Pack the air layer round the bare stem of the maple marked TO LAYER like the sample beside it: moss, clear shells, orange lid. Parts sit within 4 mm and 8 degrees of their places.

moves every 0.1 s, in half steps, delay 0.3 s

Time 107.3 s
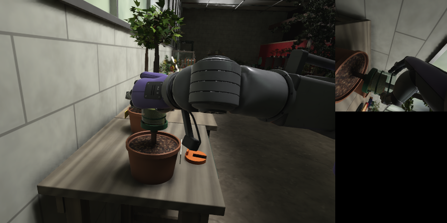C516 R493531367507539592401491511056t515510623i524579623m506583623r492529564l483531557e542513327

R502506496
R501502495
R502502499494500501500
R502502503489500502500
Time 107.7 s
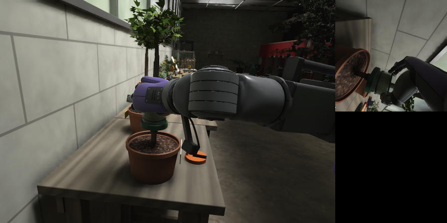C516 R493533369506538592401491511056t515510623i524579623m506583623r492529564l483531557e542516328

R502502508487500501500
R502502508487500501500
R503502510489500502500
R503500510489500502500
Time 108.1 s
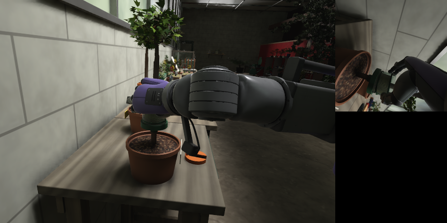C516 R493534368506541591401491511056t514510623i524579623m506583623r492529564l483531557e542515328

hold
hold
hold
hold
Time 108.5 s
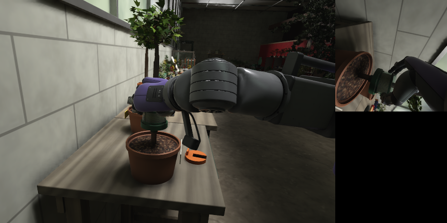C516 R493535369506548587401491512056t514510623i523579623m506583623r492529564l483531557e542513331

hold
R502500503
hold
hold
hold
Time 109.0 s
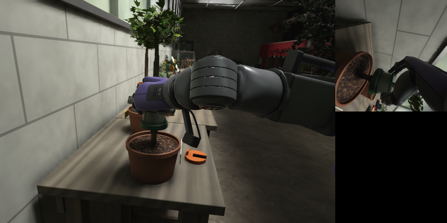C516 R493535370506549587401491512056t514510623i523579623m506583623r492529564l483531557e542513331

R501500502t500506499i500496500m500496500r500500499
Rt501500500i501500500m501500500r500500501l499500500
Rt500499500i500501500m500501500r499500500l499500500
R501500502t500499500r500500499l501500500
R502498499t500499500i499501500m500501500r500500499l501500500
R501498497t500499500i500501500m500501500
R500494484t500495500i500505500m500505500r500500501l500500501
